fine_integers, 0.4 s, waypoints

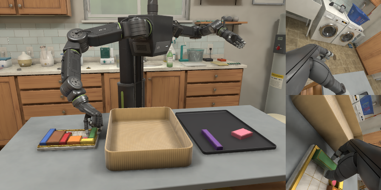R 145 -653 832, 15 -33 -93, 91 42 0, 18, tips 13 18 105, 13 61 106, 5 36 62, -8 34 56, -18 33 50. L 510 195 1155, 41 -85 -33, -78 -52 36, 81, tips 13 10 103, 18 -89 104, 3 -89 105, -11 -90 102, -24 -88 86. Base. Camera 728 -1222 1221, -50 82 -29, 85 52 -1
14461,-65287,83164,15201,23687,-2936,1756,1256,1846,10491,1266,6104,10570,527,3619,6207,-822,3393,5553,-1826,3283,4982,50958,19490,115495,19339,-7366,10708,8060,1265,1029,10332,1775,-8899,10427,334,-8948,10526,-1056,-9014,10209,-2364,-8787,8574,0,0,0

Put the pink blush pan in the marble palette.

14464,-65248,83702,15202,23687,-2935,2186,1256,1246,10491,1266,6604,10570,524,3631,6230,-823,3396,5571,-1807,3341,4910,50969,19495,115488,19339,-7359,10702,8060,1265,1029,10332,1775,-8898,10427,334,-8947,10526,-1057,-9014,10208,-2364,-8787,8575,0,-28,9
